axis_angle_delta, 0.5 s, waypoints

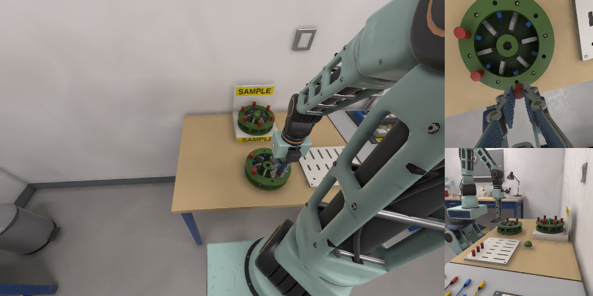R 320 -91 932, 0 -1 -100, -1 -100 1, 17. Base. Camera -3 131 1462, 65 -4 -76, -6 -100 0

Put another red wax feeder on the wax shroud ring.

position: 0.0 0.4 -1.7; rotation: 0.95 0.16 0.27 0.6; gripper: 0.0
base: 0.0 0.0 0.0
